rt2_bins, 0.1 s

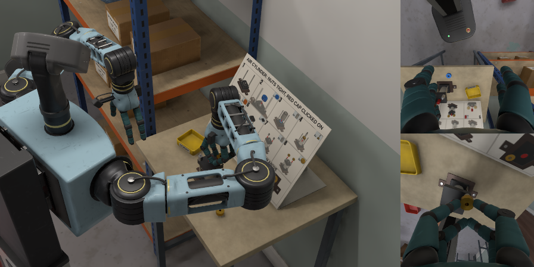R 449 -143 129, -9 -1 -100, 11 -99 0, 18, tips 18 -18 131, 19 17 131, -19 6 127, -19 -5 127. L 290 67 231, 0 0 -100, 27 96 0, 112, tips 19 66 131, 19 -66 131, -19 -66 131, -19 66 131. Base. Camera -340 -859 1255, 51 51 -69, 71 -70 1

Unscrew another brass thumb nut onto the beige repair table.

0 129 125 128 128 128 172 247 128 128 128 128 128 128 128 128 128 128 128 128 128 128 128 128 128 128 0 128 128 128 128 128 128 128 128 128 128 128 128 128 128 128
